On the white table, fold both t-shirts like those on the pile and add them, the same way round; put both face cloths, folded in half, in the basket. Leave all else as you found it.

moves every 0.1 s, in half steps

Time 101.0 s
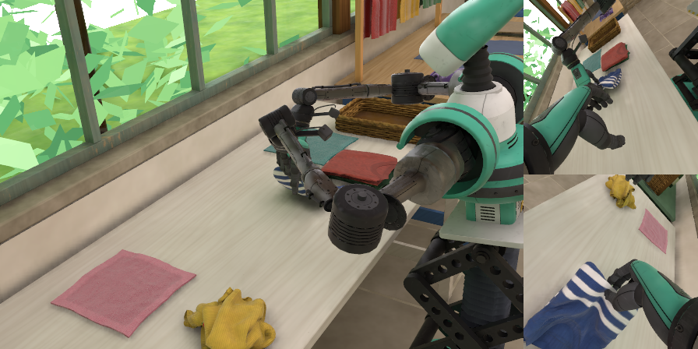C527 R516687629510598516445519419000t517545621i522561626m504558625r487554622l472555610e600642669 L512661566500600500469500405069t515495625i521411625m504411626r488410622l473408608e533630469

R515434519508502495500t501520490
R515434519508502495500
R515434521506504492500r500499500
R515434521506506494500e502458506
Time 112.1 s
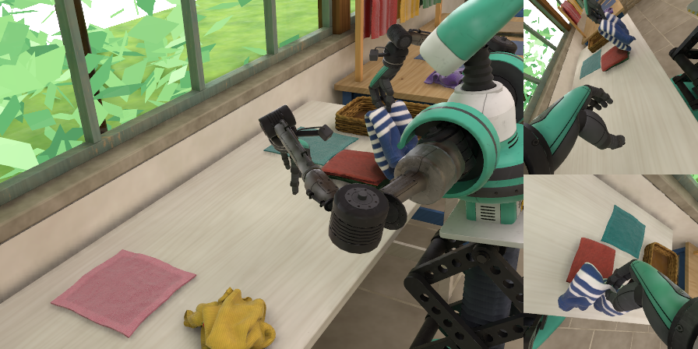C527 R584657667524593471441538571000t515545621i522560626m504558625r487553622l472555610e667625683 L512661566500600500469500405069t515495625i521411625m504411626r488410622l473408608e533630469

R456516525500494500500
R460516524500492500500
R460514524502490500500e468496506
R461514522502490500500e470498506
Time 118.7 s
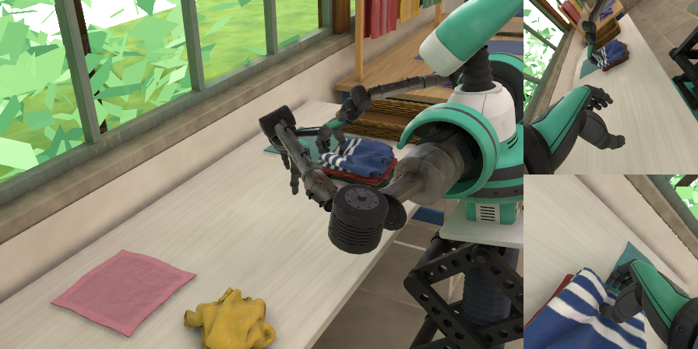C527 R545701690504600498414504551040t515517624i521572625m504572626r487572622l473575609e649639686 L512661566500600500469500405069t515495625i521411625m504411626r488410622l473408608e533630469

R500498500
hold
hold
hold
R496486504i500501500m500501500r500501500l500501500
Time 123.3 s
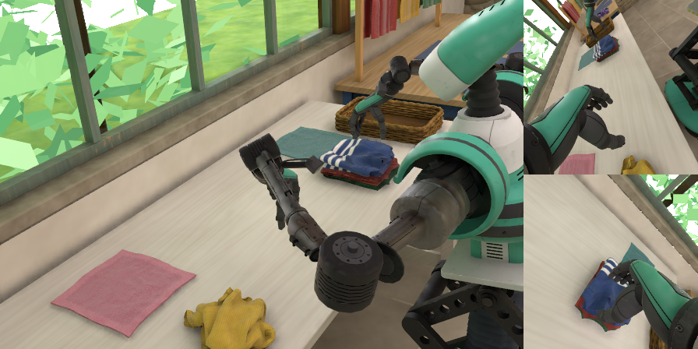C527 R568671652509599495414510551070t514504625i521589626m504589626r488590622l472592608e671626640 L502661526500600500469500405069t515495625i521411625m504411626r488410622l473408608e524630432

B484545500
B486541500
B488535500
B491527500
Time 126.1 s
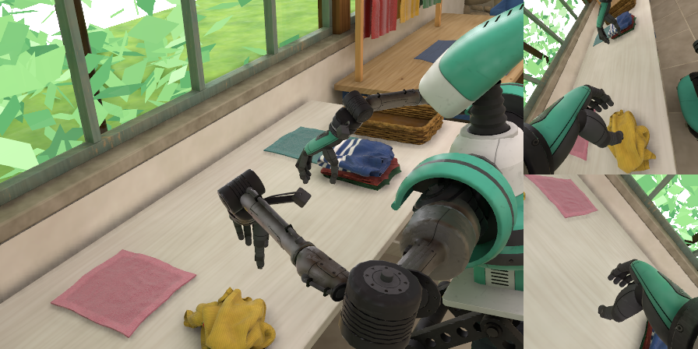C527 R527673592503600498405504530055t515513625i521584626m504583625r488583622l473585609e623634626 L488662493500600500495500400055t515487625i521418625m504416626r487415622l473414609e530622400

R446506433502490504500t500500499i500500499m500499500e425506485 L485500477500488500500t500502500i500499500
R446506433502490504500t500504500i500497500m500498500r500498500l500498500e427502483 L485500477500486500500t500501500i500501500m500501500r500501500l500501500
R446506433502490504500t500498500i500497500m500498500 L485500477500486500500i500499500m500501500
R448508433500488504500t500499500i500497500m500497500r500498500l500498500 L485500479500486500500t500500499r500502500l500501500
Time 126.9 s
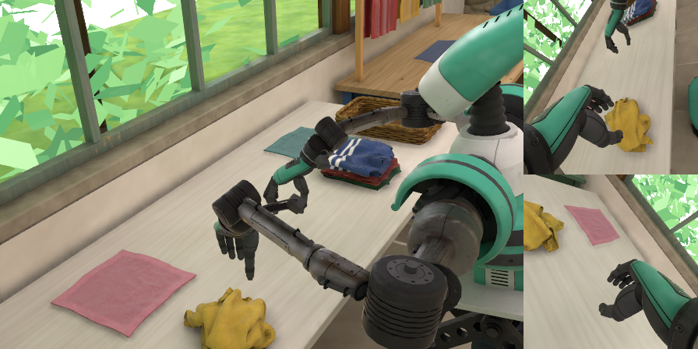C527 R503679563497600500400497509046t515517624i521578625m504578625r488579622l473580609e596639617 L481662484500600500514500401050t515485624i521420625m504420625r487418622l473417610e536617397

R454544435500478508500t500503500i500499500m500499500l500499500e458520469 L485500479500486500500m500501500l500501500
R458546437500478508500t500506499i500497500m500498500e464524470 L485500479500488500500t500501500m500501500
R467542450500482506500t500499500i500499500e470524474 L489502483498490500500
R476528466500488506500t500498500 L493500488
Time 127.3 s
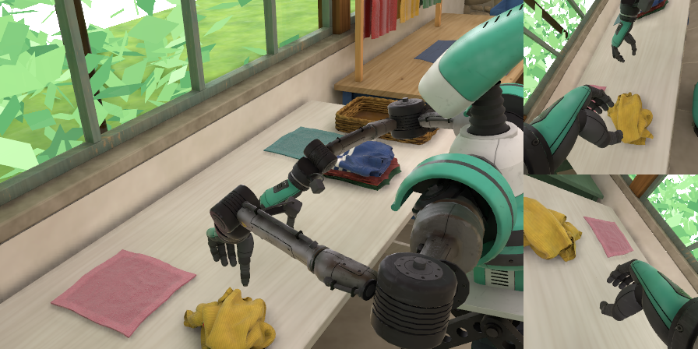C527 R495687551493600500400493495041t515520624i521576625m504576625r488577622l473579609e587643611 L478662480500600500522500403050t515486624i521420625m504420625r487420622l473418610e539616396

R487514483 L496500494500496500500
hold
hold
hold
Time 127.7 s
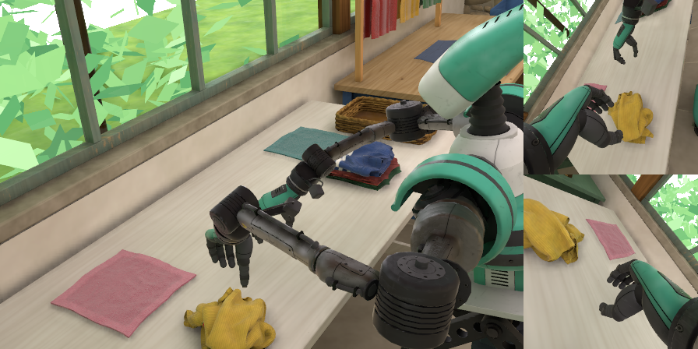C527 R494689550492600499401492494043t515518624i521576625m504576625r488577622l473579609e586644609 L478662479500600500524500403050t515486624i521420625m504420625r487420622l473418610e539615395

R495500490500504500500i500499500m500499500r500499500l500498500
R487502477500510498500t500502500i500497500m500497500r500497500
R478506463500516496500t500503500i500498500m500499500l500497500
R473510454500522494500t501509499i500496500m500498500r500496500l500496500
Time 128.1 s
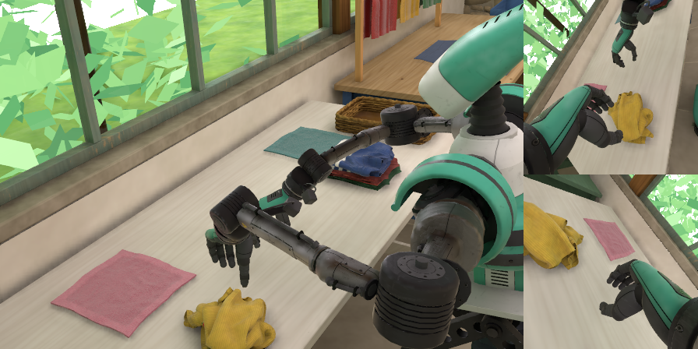C527 R491690545494600500400494502039t515520624i521574625m504574625r488575622l473577609e582645605 L478662479500600500524500403050t515486624i521420625m504420625r487420622l473418610e539615395

R473514450500524494500t500503500m500497500
R473516452500524494500t500505500i500497500r500496500l500496500
R475518454500522494500t499499500l500499500e458500439
R475518454498522494500t500502500i500499500r500497500l500497500
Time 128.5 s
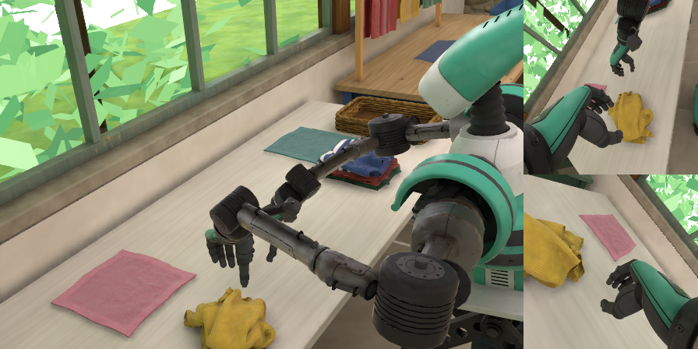C527 R485693535499600500402499519032t515524624i521571625m504571625r488570622l473573609e572646593 L478662479500600500523500403050t515486624i521420625m504420625r487420622l473418610e539615395

R475520454500520496500t500508498i500495499m500497499
R477526454500520498500t500502500i500496500m500496500r500497500l500497500
R477530456500518500500t500503500i500498500m500498500
R481534459500516500500t500497501l500498500
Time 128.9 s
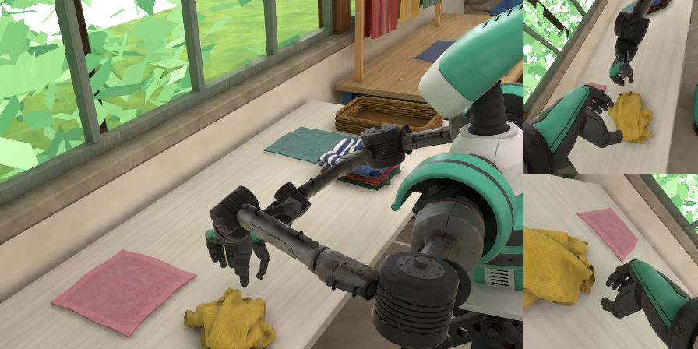C527 R480699526501600500405501532024t515528624i521567625m504568625r488567622l473570609e565648580 L478662479500600500523500403050t515486624i521420625m504420625r487420622l473418610e539615395

R484540467500512502500t500499500
R489542477500508502500t500505499i500497500m500498500
R495540490t500499500i500501500m499500500
R498528496t500504500i500498500m500499500
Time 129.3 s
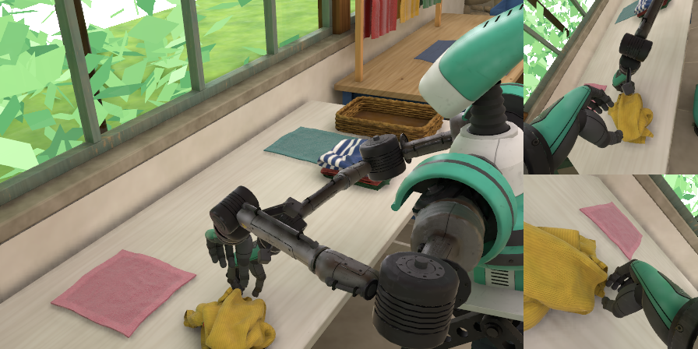C527 R478707522500600500407500537023t515529624i521566625m504568625r488567622l473569609e564651572 L478662479500600500523500403050t515486624i521420625m504420625r487420622l473418610e539615395

R500516498t500497501i500501500m500499500
Rt500501500i500498500r500495500l500495500
Rt500498500i500501500r499500500l499500500
Rl500501500
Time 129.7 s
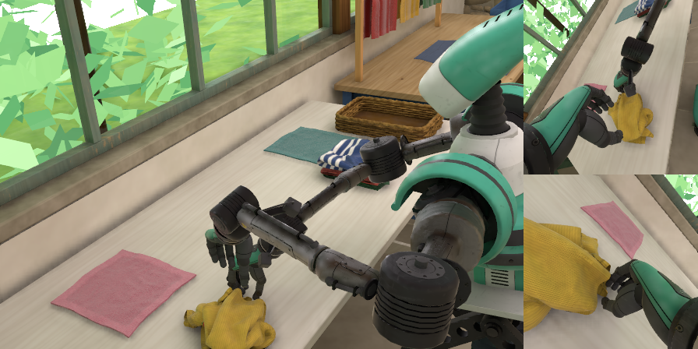C527 R478708522500600500407500536022t515529624i521566625m504567625r488565622l473566609e564652572 L478662479500600500523500403050t515486624i521420625m504420625r487420622l473418610e539615395

Ri500501500
R498502498r500501500
R496506494
R497510490e495496486
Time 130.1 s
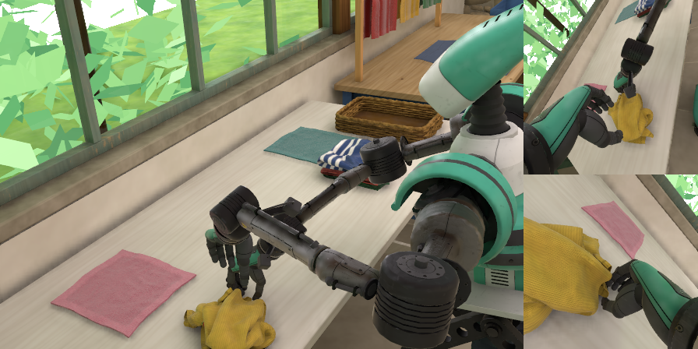C527 R478709521500600500407500536024t515528624i521567625m504567625r487567622l473569609e564652571 L478662479500600500523500403050t515486624i521420625m504420625r487420622l473418610e539615395

R497510490e495496488
R496504494
hold
hold
hold
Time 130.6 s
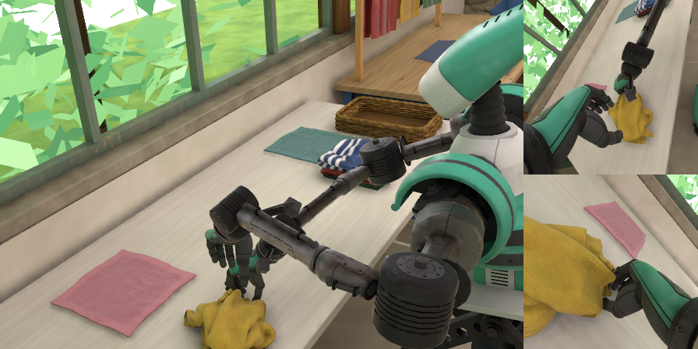C527 R477710520500600500407500536024t515528624i521567625m504567625r487567622l473569609e563652569 L478662479500600500523500403050t515486624i521420625m504420625r487420622l473418610e539615395

R500502500
R500504500
hold
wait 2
R502502500
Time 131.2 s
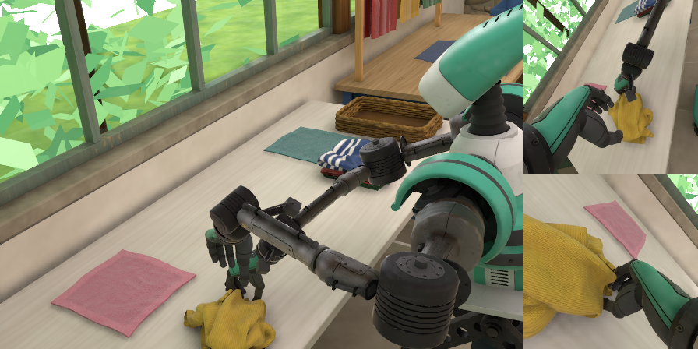C527 R477711520500600500407500536024t515528624i521567625m504567625r487567622l473569609e563652569 L478662479500600500523500403050t515486624i521420625m504420625r487420622l473418610e539615395

R502504500
hold
R500502500r500498500l500498500
Rt500504500i500498500m500499500r500495500l500495500
Rt501506499i500497500
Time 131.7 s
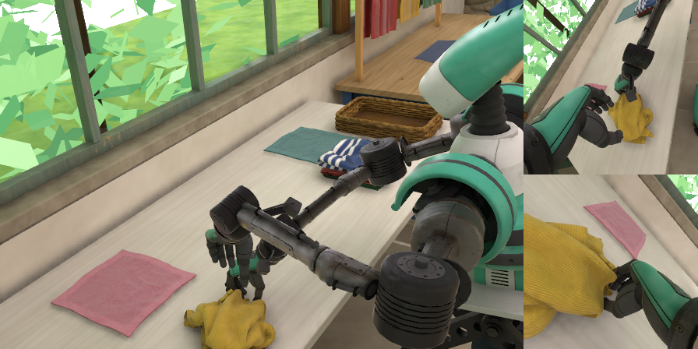C527 R477711520500600500407500536023t515529624i521566625m504566625r487565622l473567609e563652569 L478662479500600500523500403050t515486624i521420625m504420625r487420622l473418610e539615395

Rt501508498i500496499m500498499
R500502500t501513496i500493498m500495499r500498500l500498500
R498502502t501516494i500491497m500494498
R496500502t502519492i499489496m500494498r500498500
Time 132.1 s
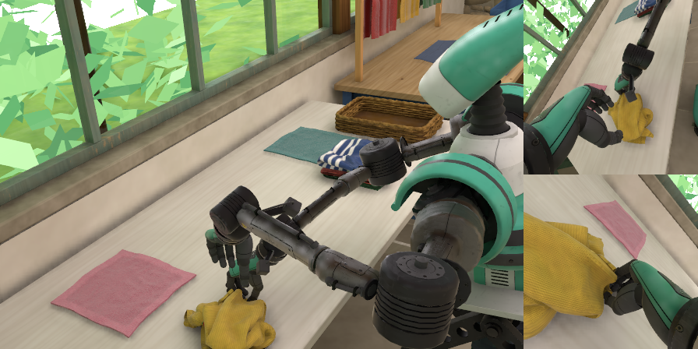C527 R477712520500600500407500536003t516542620i521559623m504562624r487561622l473563609e563652569 L478662479500600500523500403050t515486624i521420625m504420625r487420622l473418610e539615395

R496498502t502515494i499491497m500495498r500498500l500498500
R496498502
Rt502513494i500490497m500497499r500498500l500498500
R498500500t502514494i500488497m500496500r500497500l500498500
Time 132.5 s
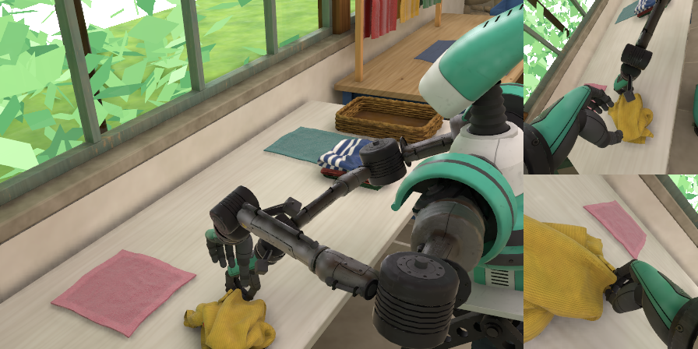C527 R476711520500600500407500536000t516546620i520560624m504558622r487559622l473561609e563652568 L478662479500600500523500403050t515486624i521420625m504420625r487420622l473418610e539615395

R498500500l500498500
Ri499487496m501496500l500498500
Rt502516493i499486495m501495499r500497500l500497500
Rl500497500
Rt503517492i500485495m500495498
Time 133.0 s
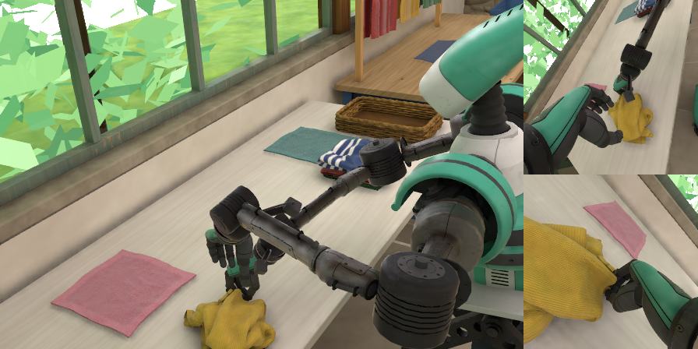C527 R476711520500600500407500536000t516546620i520559625m505556624r487555622l473557609e563652568 L478662479500600500523500403050t515486624i521420625m504420625r487420622l473418610e539615395

Rm500494498r500499499l500498500
Rt502518492r500499500
R500500502i499485494r500499500
R503490508t502519491i498484494m500494497r500498500l500499500
R509478519l500499500
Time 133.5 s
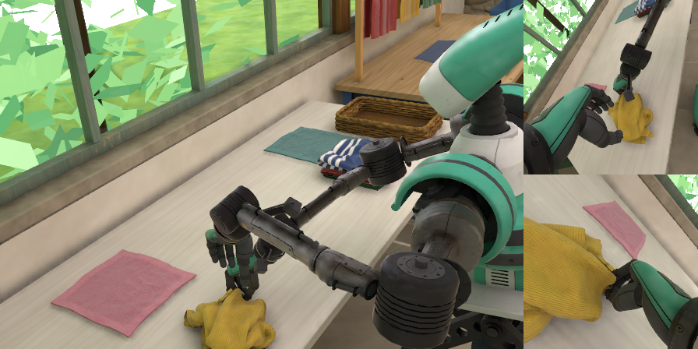C527 R476711521500600500407500536000t516546621i522558625m504556624r487553622l473555609e563652569 L478662479500600500523500403050t515486624i521420625m504420625r487420622l473418610e539615395

R512462529
R516452533l500499500
R516446531
R514444527i499483493
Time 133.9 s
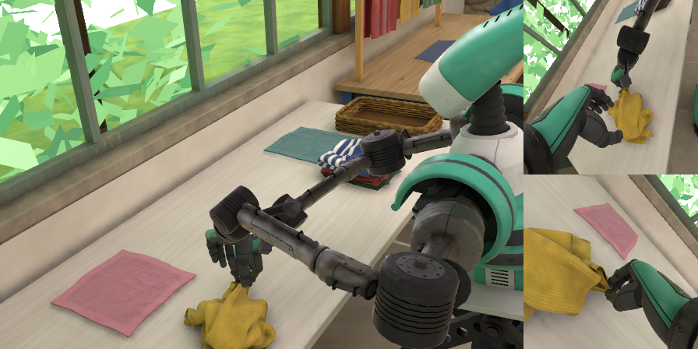C527 R479702527500600500407500537000t515546621i521558625m504555624r487552622l473554609e565649577 L478662479500600500523500403050t515486624i521420625m504420625r487420622l473418610e539615395

R513444523502498502500e504472534
R509442523
R509440523502498504500
R509440521502498504500
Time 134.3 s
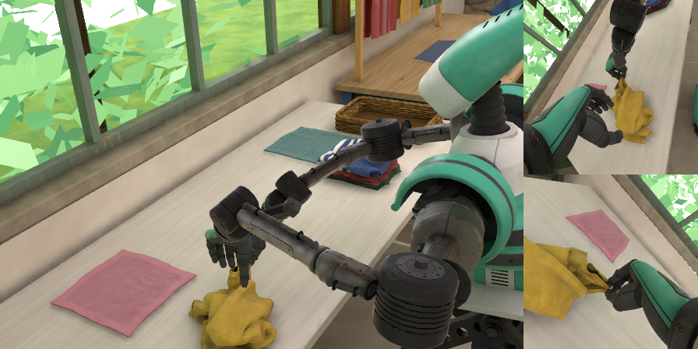C527 R481692531498600500407498536000t515546621i521558625m504555624r487552622l473554609e566644584 L478662479500600500523500403050t515486624i521420625m504420625r487420622l473418610e539615395

R509438521502498504500
R505438518502496502500
R505436516502496502500
R503436514502498504500e503468516
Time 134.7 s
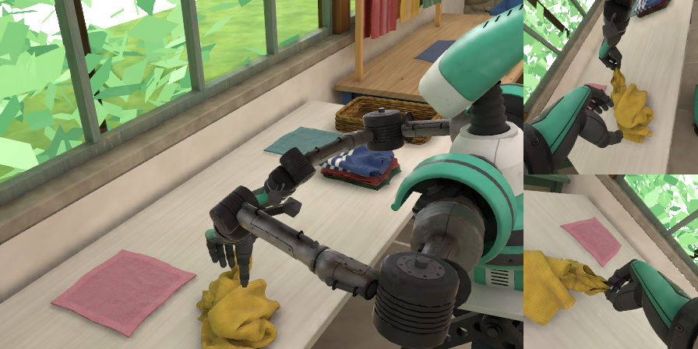C527 R482677535495600502406495533000t515546621i521558625m504555624r487552622l473554609e567640588 L478662479500600500523500403050t515486624i521420625m504420625r487420622l473418610e539615395

R501434512502498504500
R499434510
R500446506500498502500
R500462504
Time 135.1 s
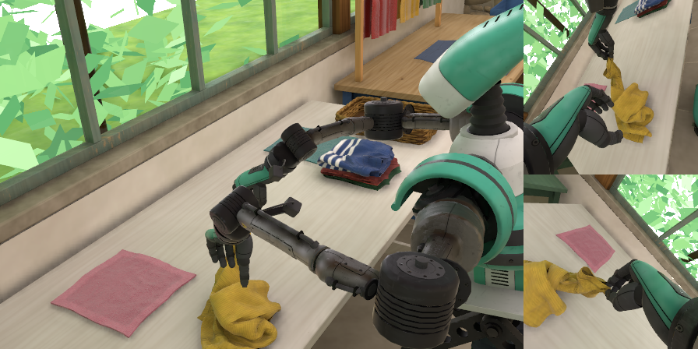C527 R482665537493600503406492532000t515546621i521558625m504555624r487552622l473554609e567634590 L478662479500600500523500403050t515486624i521420625m504420625r487420622l473418610e539615395

R500480502
hold
R500500500
hold
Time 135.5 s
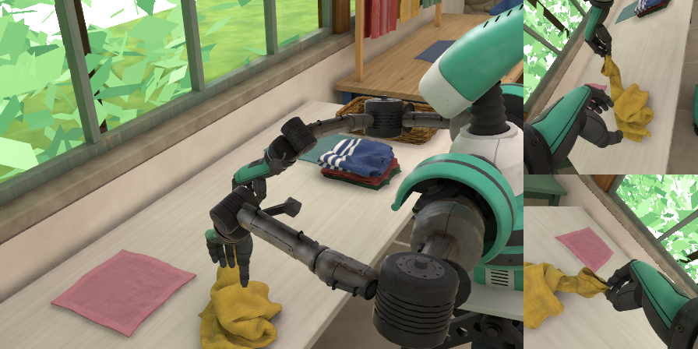C527 R482662538492600502406492532000t515546621i521558625m504555624r487552622l473554609e567633590 L478662479500600500523500403050t515486624i521420625m504420625r487420622l473418610e539615395

hold
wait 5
L496510494500492500500r500501500l500501500
L491522487500484500500t500495500i500503500m500501500r500503500l500503500
L485534483500476500500t500498500i500502500m500502500l500501500
